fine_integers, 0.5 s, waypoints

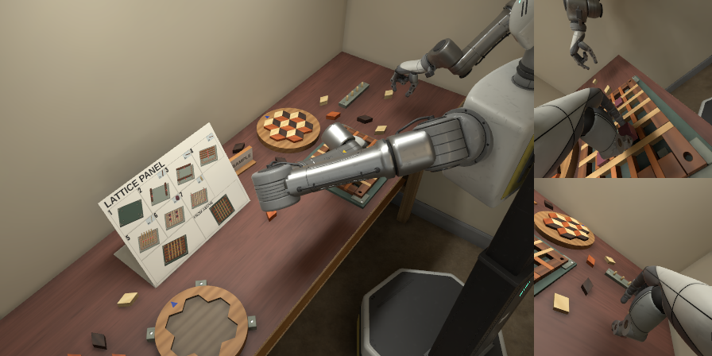R 566 -269 932, 5 1 -100, 97 23 6, 21, tips 14 25 134, 16 77 135, 7 47 80, -11 44 72. L 431 98 863, 4 -5 -100, -25 97 -6, 8, tips 16 -36 133, 17 -71 135, 7 -49 68, -11 -47 60. Base. Camera -310 999 1966, 57 -41 -71, -60 -80 -2
56585,-26924,93212,19318,24314,657,2095,1435,2484,13403,1615,7677,13549,717,4720,7971,-1074,4371,7154,43108,9783,86319,-3880,30826,-882,812,1616,-3553,13331,1667,-7112,13497,702,-4858,6762,-1102,-4707,6013,0,0,0

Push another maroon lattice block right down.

56591,-26927,93213,19314,24310,650,2110,1361,2407,13440,1602,7638,13546,707,4726,7919,-1073,4371,7164,43104,9946,85115,-3846,30626,-925,0,1716,-7555,11331,2545,-2512,10913,702,-4819,6790,-1100,-4646,6003,-1,1,-1
